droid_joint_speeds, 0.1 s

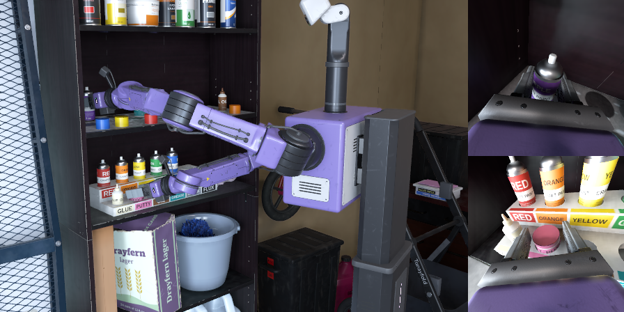R joints 67 -11 91 54 -27 67 72, 689 149 919, 96 12 -27, 12 -99 0, 64. L joints 115 28 65 62 35 36 64, 831 226 1216, 98 2 -18, 2 -100 0, 45. Torso joints 728. Base. Camera -499 1412 1422, 52 -83 -22, -85 -53 0

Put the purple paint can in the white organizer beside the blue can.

[0.18, 0.42, -0.04, 0.93, 0.05, 0.73, -0.33, 0.32, 0.41, 0.36, -0.05, 0.82, 0.03, 0.33, -0.10, 0.63, 0.000, 0.000, 0.000, 0.00]
